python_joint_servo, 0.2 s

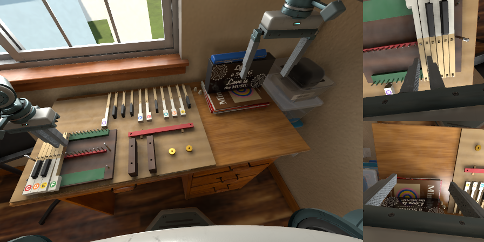R joints 109 55 -88 112 -73 102 -121, 527 -309 281, 0 0 -100, 0 100 0, 128. L joints 101 77 -110 125 -94 81 -126, 446 426 72, 0 0 -100, -11 99 0, 19. Torso joints 649. Base. Camera 129 -5 576, 61 -5 -79, -8 -100 0
right.servo_j([1.900, 0.963, -1.537, 1.954, -1.279, 1.779, -2.117])
right.gripper.move(0.128)
left.servo_j([1.769, 1.348, -1.929, 2.186, -1.635, 1.407, -2.200])
left.gripper.move(0.019)
torso.move(0.649)
base.move(0.000, 0.000, 0.000)

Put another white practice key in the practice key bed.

left.servo_j([1.767, 1.348, -1.929, 2.187, -1.637, 1.405, -2.200])
left.gripper.move(0.027)
